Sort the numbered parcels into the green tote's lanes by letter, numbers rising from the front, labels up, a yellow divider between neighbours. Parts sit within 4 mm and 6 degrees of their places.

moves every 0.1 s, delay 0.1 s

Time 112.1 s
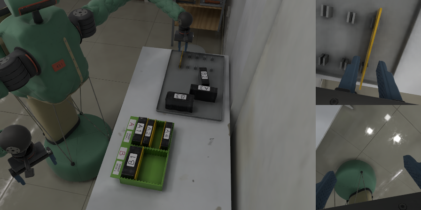C549 R398718357500600500424500435110e276691346 L548751585500600500402500519028e472692686

hold
L499499499
L499499498
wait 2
L499498500
hold
L499501500
L499507500
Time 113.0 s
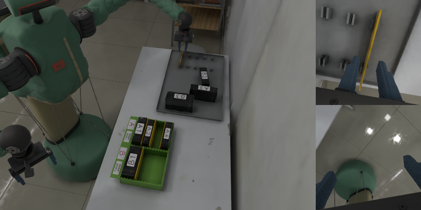C549 R398718357500600500424500435110e276691346 L548751585500600500402500519028e472692686

L498512501
L498517501500501500500
L498518501
L499516500
L499510500
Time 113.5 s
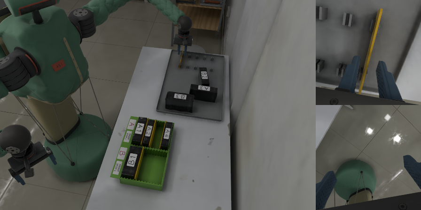C549 R398718357500600500424500435110e276691346 L547759585500600500402500520028e472693686

L499504500
hold
L499498500500500500472
hold
hold
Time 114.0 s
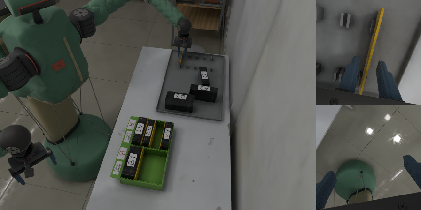C549 R398718357500600500424500435110e276691346 L547761585500600500402500520027e473693686

hold
hold
L499492501
L499484501
L499471500e502502499
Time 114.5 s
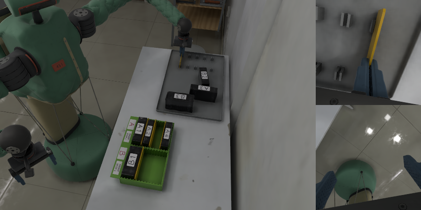C549 R398718357500600500424500435110e276691346 L547760585500600500402500520002e473693686

L499460499e504501498
L498451493e508499495
L496448485
L492458469
L489470455
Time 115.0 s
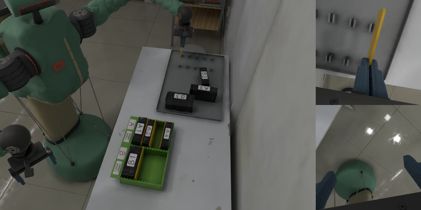C549 R398718357500600500424500435110e276691346 L546738581500600500402500520002e474692685

L487484446e541493471
Re501496499 L486492444e542491468
L484496442e542491464
L485498442e542492462
L485498441
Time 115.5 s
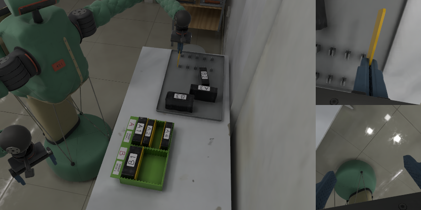C549 R398718357500600500424500435110e276691346 L540732553500600500402500520002e492689672

L485498442
L485499443
L485499442
L485499443e537492448
L486499444e534491447
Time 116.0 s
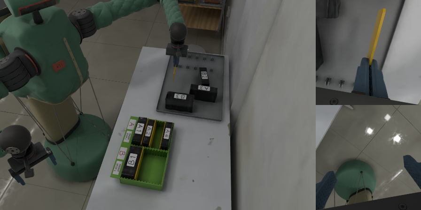C549 R398718357500600500424500435110e276691346 L532732522500600500402500520002e512686650

L486498444e532492444
L485499444e530495442
L485498443e528496439
L486499443e525498438
L486499443e522497437
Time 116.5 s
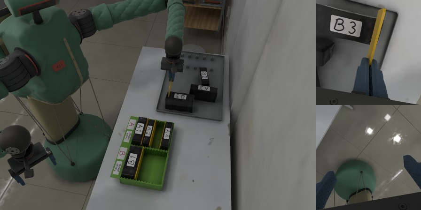C549 R398718357500600501424500435110e276691346 L525732493500600500402500520002e528682622

L486499443e519497438
L486498444e515496436
L486499444e512497436
L485499443e510500436
L486498445e507500439
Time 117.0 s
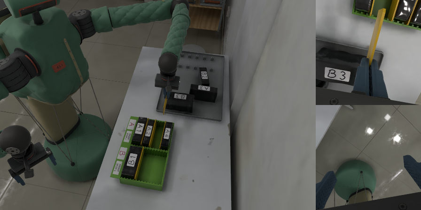C549 R398718357500600501424500435110e276692346 L518733463500600500402500520002e536679591

L486499445e504500438
L486499444e501501438
L486498443e498501437
L486498444e495499438
L486497445
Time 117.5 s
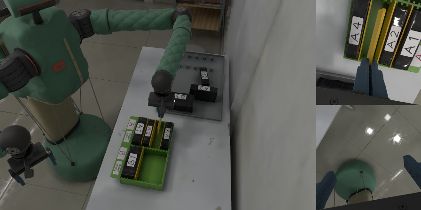C549 R398718357500600501424500435110e276691346 L511733433500600500402500520002e538678560

L486498444
L486499443
L486500444e484503439
L486503445e482504441
L487507449e481506445
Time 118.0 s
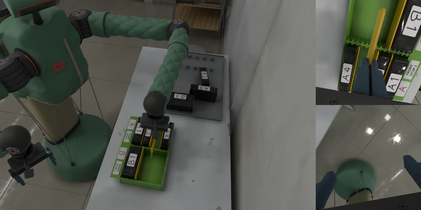C549 R398718357500600500424500435110e276691346 L503733403500600500402500520002e532678530

L490511460e483511454
L493515471e486512465
L497513486
L499508496
L500503501
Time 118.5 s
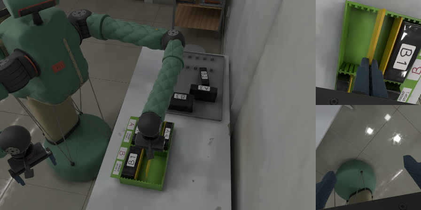C549 R398718357500600501424500435110e276691346 L499740387500600500402500520002e525681512

L500500502500500500500
hold
hold
hold
hold
L499498503
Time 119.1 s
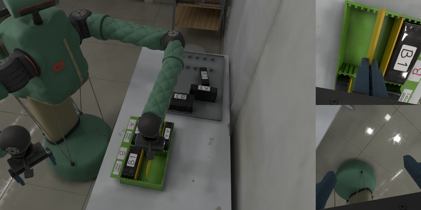C549 R398718357500600501424500435110e276691346 L499740387500600500402500520002e525682511

hold
hold
hold
L499504502
L499510502
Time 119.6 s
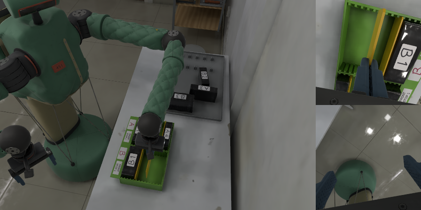C549 R398718357500600501424500435110e276691346 L499740387500600500402500520002e525682512

L500516502
L500518501
L499516501
L499512501
L500510502
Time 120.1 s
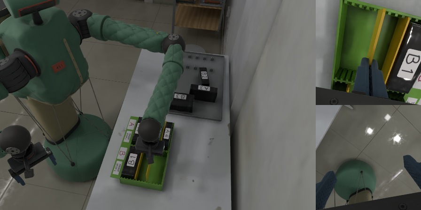C549 R398718357500600501424500435110e276691346 L499749388500600500402500520002e526686512

L500512502e498509495
L500517502e497510494
Re503501498 L500522502e497513493
L500521502e497515493
L500512501
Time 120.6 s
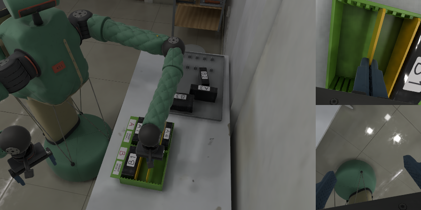C549 R398718357500600501424500435110e276692346 L499758388500600500402500520002e526691512

L499507502
hold
hold
L500499502500500500513
hold
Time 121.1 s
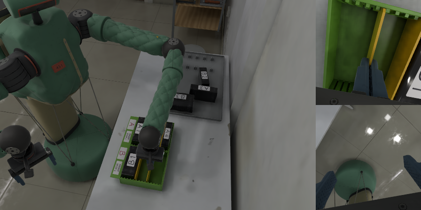C549 R398718357500600501424500435110e276691346 L499761388500600500402500520002e526692511

hold
L499498501
L499497501
L499491501
L500483501
L501470503
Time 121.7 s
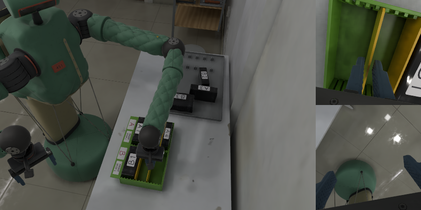C549 R398718357500600501424500435110e276691346 L499759388500600500402500520015e526692511

L504461508500500500503
L511459522500499500500e506480515
L518466536500499500508e512484531
L525475548500498500500e515489541
L527487552500498501505e515498545
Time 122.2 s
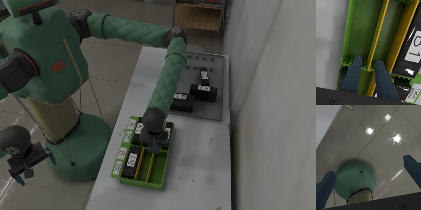C549 R398718357500600501424500435110e276691346 L505742398500600500402500519023e529683520

L527495553500498501500e513500545
L527496552500498500504
L527498553501498500500
L528498554501498500504
L527499553500498500500e506504549
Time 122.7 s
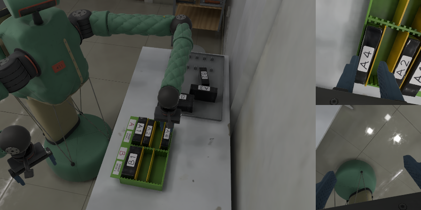C549 R398718357500600501424500435110e276692346 L519740424500600500401500515036e537682547

L528499553500498500504e504502550
L527499553500498500500e502502548
L527499553501498500505e500504548
L528498554501498500500e498504547
L528499552500498500504e496505544
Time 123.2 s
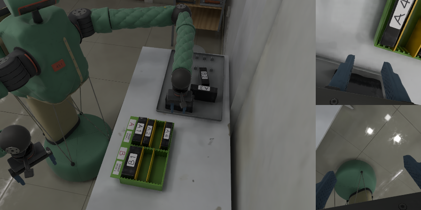C549 R398718357500600501424500435110e276690347 L533740451500600500401500512045e538682575

L527498552500498500500e494502545
L527499553500498500504e492502546
L527498553500498500500e491503542
L527499553501498500504e490505541
L528499554501498500500e488504542
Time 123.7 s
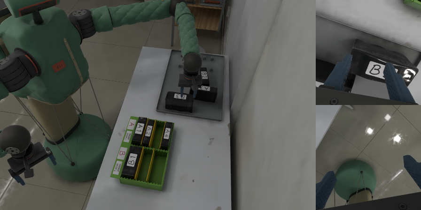C549 R398718357500600501424500435110e276692347 L548740478500600499400500508057e535683601

Re505498498 L528500553500498500504e487505539
L528499553500498500500e486504539
L527498553500498500505e486504535
L528501554500498500500e485505534
L527501553500498500505e485505531
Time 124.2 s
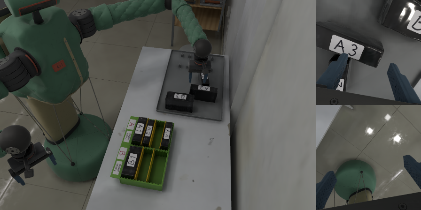C549 R398718357500600501424500435110e276691347 L563740505500600500400500505066e527685624

L526504550501497500500e486504527
L525506547
L520510539
L514512528
L507511515
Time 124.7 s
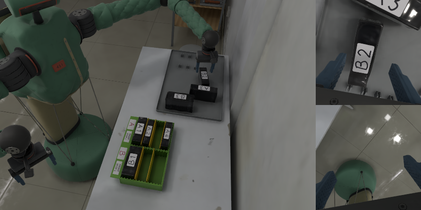C549 R398718357500600500424500435110e276691347 L575744527499600500400499502071e519687640

L503507506
L499503501
hold
L499499501
hold
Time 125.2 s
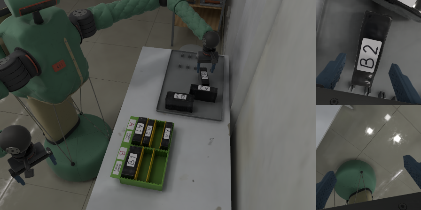C549 R398718357500600500424500435110e276691347 L576747530500600500400500502071e518689642

hold
hold
L499499499
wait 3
L500504500499499500500
L499509500
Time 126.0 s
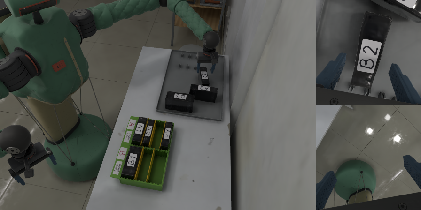C549 R398718357500600500424500435110e276691347 L576747530500600500400500502071e518689642

L499514501
L499515501
L499514500
L499511500e503502495
Le503499495
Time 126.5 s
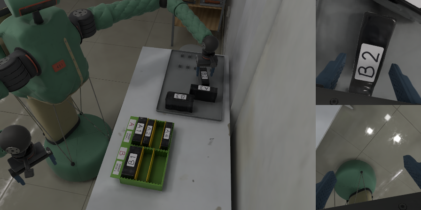C549 R398718357500600500424500435110e276691347 L576754529500600500400500501071e518691642

L500501501
hold
L499499501500500500462
hold
hold
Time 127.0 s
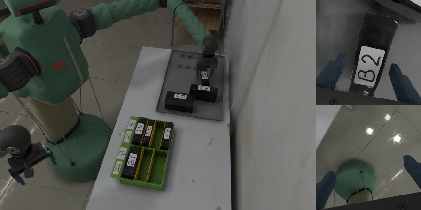C549 R398718357500600500424500435110e276691347 L576756529500600500400500501069e518691642

hold
L500497501500500500490
L500492501500500500490
L499484500500500499490
L499472500
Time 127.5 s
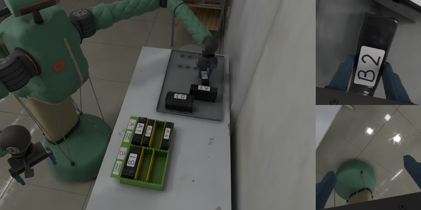C549 R398718357500600500424500435110e276691347 L576755529499600500400499501044e518690642

L499460500500500500500
L500450501
L498446498e503484494
L490453485e508482485
L482464470500501500500
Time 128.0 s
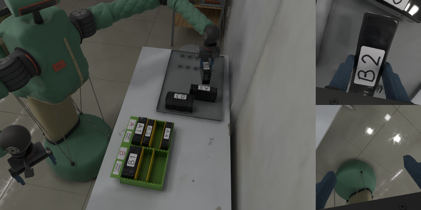C549 R398718357500600500424500435110e276691347 L576735529500600500400500501044e518685642

L475478459500502500500
L472488453500502500500
L471495453500502500500e518495464
L470498451500502500500e518494462
L470498452500502500500e517494461
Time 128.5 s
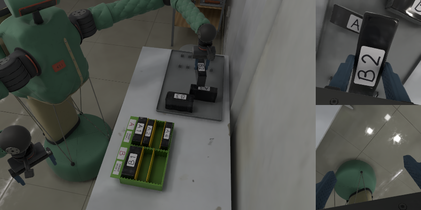C549 R398718357500600501424500435110e276692346 L564725509500600500400500504044e525680629

L471498452500502500500e517497458
L471498452499502500500e516498456
L471498452499502500500e515498454
L470499452499502500500e514498452
L470499452500502500500e512495452
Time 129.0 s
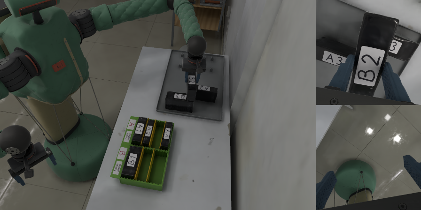C549 R398718357500600501424500435110e276691347 L549725484500600500400500507044e532678609

L471498453500502500500
L471498452500502500500
L471498451499502500500
L471499453499502500500e505497447
L470498453499502500500e503495445
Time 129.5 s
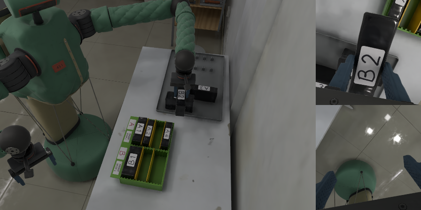C549 R398718357500600501424500435110e276692346 L534725458500600500401500510044e537676585

L470497452500502500500e501496443
L471498452500502500500e500501445
L471499452499502500500e497500443
L471498452499502500500e495500445
L471498453499502500500e493502445
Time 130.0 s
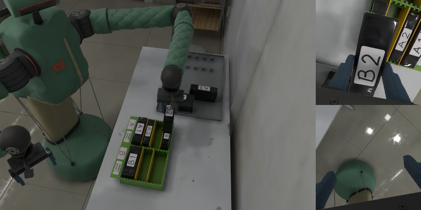C549 R398718357500600501424500435110e276691346 L519725433500600500401500514044e537673558

L471497454500502500500e491502445
L471498454500502500500e488501444
L471500453499502500500e486502445
L472502453499502500500e484505445
L473506455499502500500e483506448
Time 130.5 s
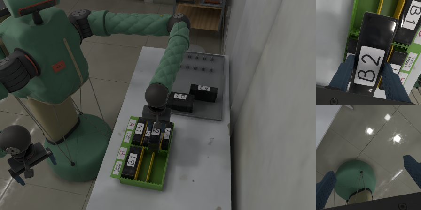C549 R398718357500600501424500435110e276691346 L504726408500600500402500517044e532672531

L474511459499502500500
L481515470
L488517483
L495514493
L498508499
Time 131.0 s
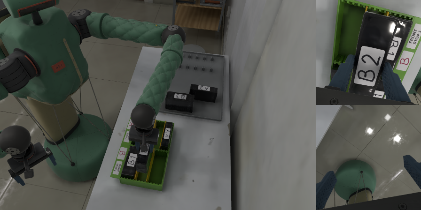C549 R398718357500600501424500435110e276691346 L493732389500600500402500520044e525676513

hold
L499500501
hold
hold
hold
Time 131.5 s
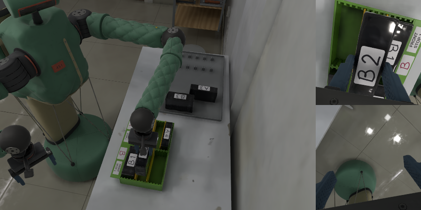C549 R398718357500600500424500435110e276691346 L493735388500600500402500520044e525678512

hold
L500497503
hold
hold
hold
L499503502
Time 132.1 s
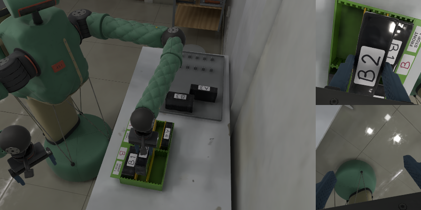C549 R398718357500600501424500435110e276691346 L493735389500600500402500520044e525678512

L499508502
L499511502
L500511501e498506495
L500510501e498506495
L499509501
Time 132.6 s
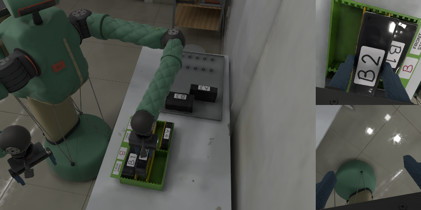C549 R398718357500600501424500435110e276691346 L493740389500600500402500520044e525680512

L499514502
L500519502
L500524502
L499524501
L499519501
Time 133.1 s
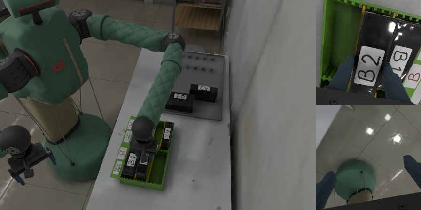C549 R398718357500600501424500435110e276691346 L493750389499600500402500520044e526685512

L500512501e497507493
Le497503493
L499500501
hold
L500499502
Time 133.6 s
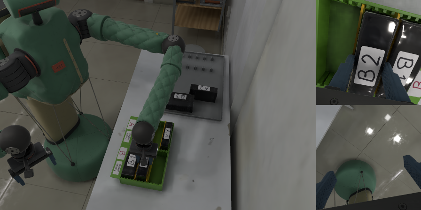C549 R398718357500600500424500435110e276691346 L493755389500600500402500520044e526687511

L500499502500500500513
hold
hold
hold
L500497501
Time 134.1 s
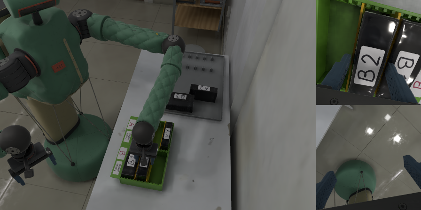C549 R398718357500600501424500435110e276691346 L493756389500600500402500520057e526688511

L500491501
L500483502
L503473506
L507466512500501500500
L514467521500506500500
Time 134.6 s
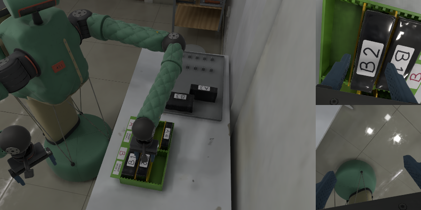C549 R398718357500600501424500435110e276691346 L494748390500600500402500520057e526685512

L520476529500511500500e509490524
L524485536500515500500e511494530
L526490539500518500503e512500534
L528495543500519500500e513505540
L531497546500519500504e512503543
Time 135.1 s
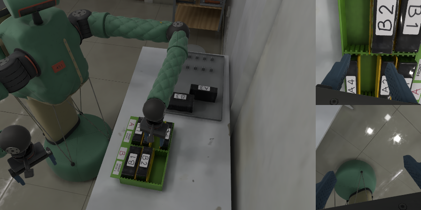C549 R398718357500600501424500435110e276691346 L505739406500600500409500542059e532680528

L533498548500519500500
L533498549500520500500
L533499549501520500500
L534499549501519500503e505503544
L532498548500519500500e503502543
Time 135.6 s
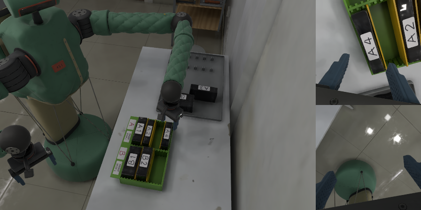C549 R398718357500600500424500435110e276691346 L522739431500600500430500571064e538682554

L532498548500519500500e502505545
L533499549500519500500e500505543
L533499548500518500500
L532499548500519500500
L533497548500519500503e496505540
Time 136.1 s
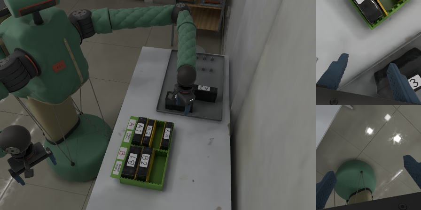C549 R398718357500600501424500435110e276692347 L539739455499600499457500590064e538683579

L533499550501519499500e494502540
L533499549500519499500e493502538
L532500548500519500500e492504536
L531498545500519500503
L529501544500520500500
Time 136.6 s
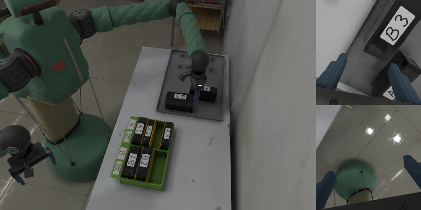C549 R398718357500600500424500435110e276692347 L556739479500600500490500600070e535684602

L525502538500519500500
L523503535500517500500
L521505531500514499500e495504515
L518509526500508499500e496502511
L514512522
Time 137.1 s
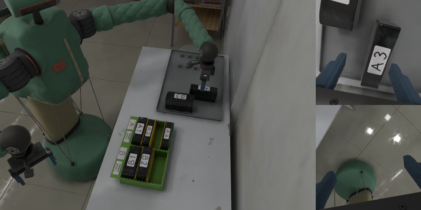C549 R398718357500600501424500435110e276692347 L569741497500600500520500598070e530687617

L508512514500501500500
L503508506
hold
hold
hold
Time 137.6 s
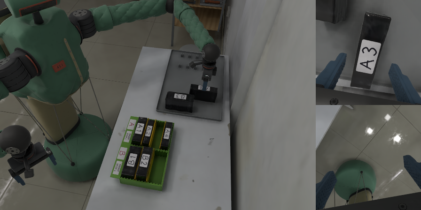C549 R398718357500600501424500435110e276692347 L572746501500600500521500598070e529688620

hold
L500499502
hold
L500500501
hold
hold
